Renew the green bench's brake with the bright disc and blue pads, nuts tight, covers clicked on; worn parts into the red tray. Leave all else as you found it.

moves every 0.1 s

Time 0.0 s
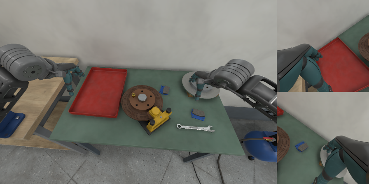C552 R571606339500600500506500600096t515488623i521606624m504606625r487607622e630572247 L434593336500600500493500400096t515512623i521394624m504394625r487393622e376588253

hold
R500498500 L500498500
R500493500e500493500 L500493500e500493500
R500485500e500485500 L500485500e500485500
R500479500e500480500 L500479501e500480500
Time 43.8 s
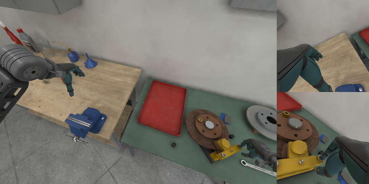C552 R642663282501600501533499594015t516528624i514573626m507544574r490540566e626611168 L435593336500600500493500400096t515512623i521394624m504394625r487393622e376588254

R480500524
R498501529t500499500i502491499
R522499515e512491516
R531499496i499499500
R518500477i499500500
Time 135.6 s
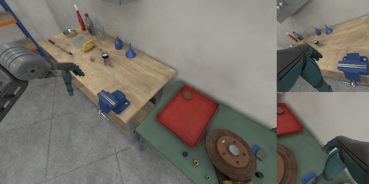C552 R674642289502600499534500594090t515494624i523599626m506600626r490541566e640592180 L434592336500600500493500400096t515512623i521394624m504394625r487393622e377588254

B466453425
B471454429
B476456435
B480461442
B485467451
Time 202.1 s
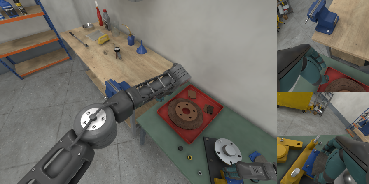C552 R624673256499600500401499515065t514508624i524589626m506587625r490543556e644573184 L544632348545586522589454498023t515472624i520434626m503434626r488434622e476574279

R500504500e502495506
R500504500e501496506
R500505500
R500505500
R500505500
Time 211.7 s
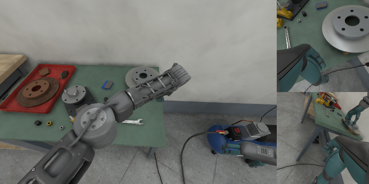C552 R615642271500600500415500552094t515492624i524601625m506602625r490540566e642571175 L544632348545586522589454498023t515472624i520434626m503434626r488434622e476574280

hold
hold
hold
R491499510500503500500t500508500i500493500m500493500 L487499505500501499500t500503500i501497499m501497499r500497500
R480497522501506501500t500513500i500488500m500488500 L473498510501501497500
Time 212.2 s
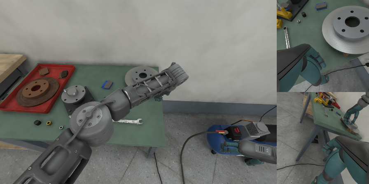C552 R612642274499600500416500555085t516497625i524596626m506598626r490540566e642570177 L541632350546586521588453497025t515473624i521433625m504433625r488433622e473574281

R470495533501508501500i500489500m500489500 L459496517502501496500
R465493537501509501500t500506501i500498500m500497500 L453496518501502495500m500499500
R465493539501509501500t499502500i500498500m500497500 L451495518501503494500e443499511
R465493539501510501500 L451495519502503495500e447497506
R464492540502510500500 L451495519502502495500e451497502
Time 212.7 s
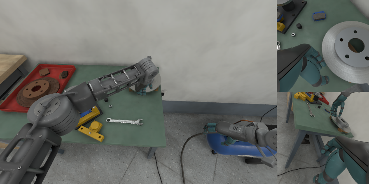C552 R593639294498600502427497568068t515506625i524589626m506589626r490540566e645570195 L516629359555580522583445492028t515475624i521431625m504431625r488431622e444573288

R464493539502510500500 L451496519501502495500
R465493539501510501500 L451496519501502495500
R465493539501511502500 L451496519501502495500
R465492539502511501500 L451496519502502494500
R464493539502510501500e489496547 L450496519502502494500e466501492
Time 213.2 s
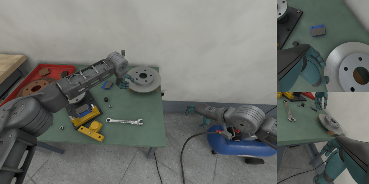C552 R574635315497600504441495581067t515506624i524588626m506588626r490540566e643571219 L489627370564574522577437487028t515475624i521431625m504431625r488431622e422575286

R464493539502510501500 L451496518502502495500e471500492
R465492540502510501500 L453495518502502495500e475501492
R465492539501511501500 L460497515501502496500e483501495
R465493539501511500500 L469498512501501497500
R465492539502510500500 L483498507
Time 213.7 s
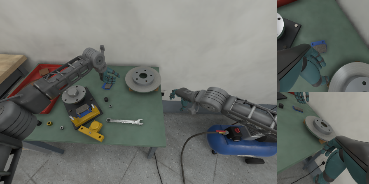C552 R554631337497600507458493590067t515506624i524588626m506588626r490540566e631569245 L468625378570568522572432483028t515475624i521431625m504431625r488431622e410575282

R465493539502510500500
R465493538502510501500
R464493538502510501500
R464493539502510500500e458498534
R464492539502510500500e454495532
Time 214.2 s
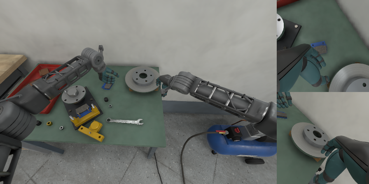C552 R534627358498599510475490596067t515506624i524588626m506588626r490540566e611569266 L468625378570568522572432483028t515475624i521431625m504431625r488431622e410575282

R465492539502510500500
R465493539502510500500
R465493539502510500500
R466494537502510500500
R473501529502507500500
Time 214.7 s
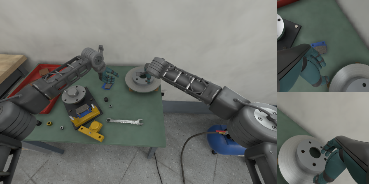C552 R515623378499599513493487599067t515506624i524588626m506588626r490540566e581570278 L468624378570568522572432483028t515475624i521431625m504431625r488431622e410575282

R483507519502505500500
R494506509
R499503502
hold
hold
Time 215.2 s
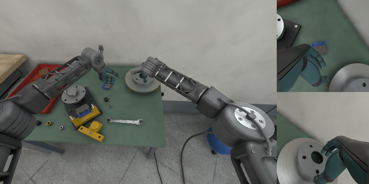C552 R512625382500599514497486599067t515506624i524588626m506588626r490540566e571572280 L468625378570568522572432483028t515475624i521431625m504431625r488431622e410575282

hold
hold
R500500501
L499499500
hold
hold
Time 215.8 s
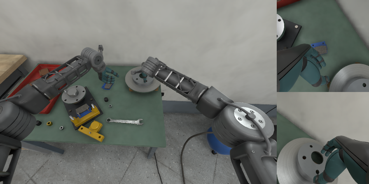C552 R512625382499599514497486599067t515506624i524588626m506588626r490540566e571572280 L468624378570568522572432483028t515475624i521431625m504431625r488431622e409575282

hold
R498513501
R497526501
R497530500e492511500
R498525500
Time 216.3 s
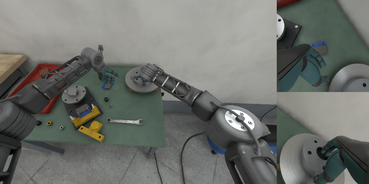C552 R511635382499599514496486599067t515506624i524588626m506588626r490540566e568576280 L468625378570568522572432483028t515475624i521431625m504431625r488431622e409575282

R499514500
hold
R500500500
Rt500504500i500496500m501495500
hold
Rt500504500i500496500m500495500
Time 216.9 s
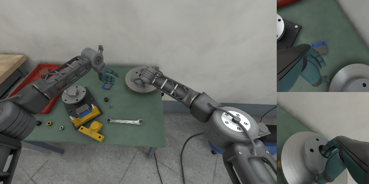C552 R510638382500599514497486599061t515508624i524585626m507585626r490540566e567578280 L468625378570568522572432483028t515475624i521431625m504431625r488431622e409575282

Rt500504500i500496500m500495500
Rt500504500i500496500m500495500
Rt500504500i500495500m500495500
Rt500504500i500495500m500494500
Rt500504500i500495500m500494500
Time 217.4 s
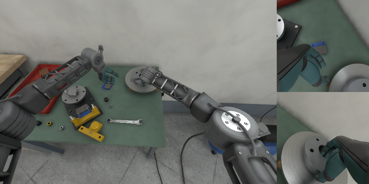C552 R510638382499599514496486599049t515514624i524579626m506578626r490540566e567578280 L468625378570568522572432483028t515475624i521431625m504431625r488431622e409575282

Rt500499500i500495500m500500499
Ri500494500
Ri500494500
Rt500501500i500499500
Rt501517497i499493498m500492498r500500499
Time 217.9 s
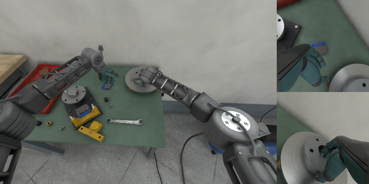C552 R511638382500599514497486599047t515513624i524573626m507578625r490540566e567578280 L468625378570568522572432483028t515475624i521431625m504431625r488431622e409575282

Rt503533492i498485496m499485496r500500497
Rt504542486i498480494m499479494
Rt504540487i498480494r500500497
Rt504541486i498478493m499478493r500500497
hold
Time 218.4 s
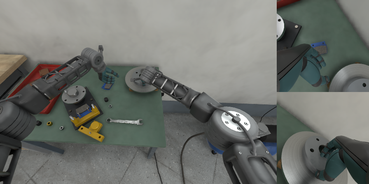C552 R510638382500599514496486599041t515517624i523571625m507576625r490541561e567578280 L468625378570568522572432483028t515475624i521431625m504431625r488431622e409575282

Rt503534490i499482495m499481494r500500497
Rt502530492i499485496m499484495
R500500495r500501497
R500500489
R501500483t502530491i499482495m499481494r500501498
R500500478t502532490i498478494m499477493r500501499
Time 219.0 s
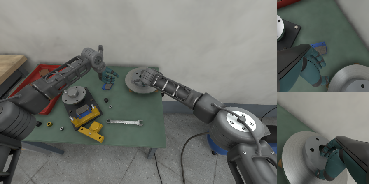C552 R511638379500599514497486599042t515519624i524573626m507579625r490542557e572577279 L468624378570568522572432483028t515475624i521431625m504431625r488431622e409575281

R500500476t503536488i498476493m498475492
R500500477t503538486i497475492m498474491r499501499
R500500478
R500500478e516494497
R500500480e511493499
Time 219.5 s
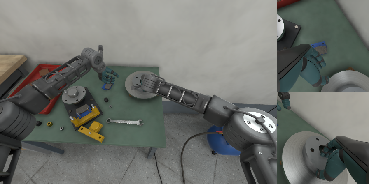C552 R511638368500599514496486599041t514520624i523573625m507578625r489543556e581576278 L468624378570568522572432483028t515475624i521431625m504431625r488431622e409575281

R500500484
R499500489
hold
hold
hold
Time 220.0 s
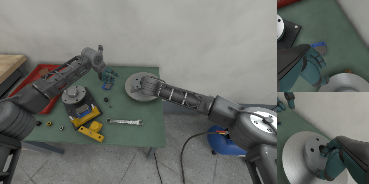C552 R511638365500599514497486599041t514520624i522573625m507578625r489543556e583574277 L468624378570568522572432483028t515475624i521431625m504431625r488431622e409575281

R500500491
R500500485
R500500478
R499500475
R499500474
